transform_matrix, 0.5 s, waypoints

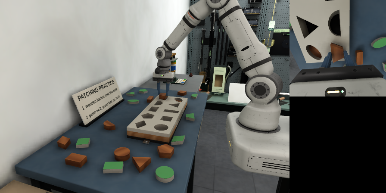R 503 -208 77, 0 0 -100, 100 -7 0, 38. Base. Camera 294 863 420, 27 -91 -32, -96 -28 -1
matrix: 0.068 0.998 -0.001 0.503 0.998 -0.068 -0.003 -0.208 -0.004 -0.001 -1.000 0.077; gripper: 0.038
base: 0.000 0.000 0.000

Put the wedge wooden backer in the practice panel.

matrix: 0.068 0.998 -0.001 0.503 0.998 -0.068 -0.004 -0.208 -0.004 -0.001 -1.000 0.065; gripper: 0.034
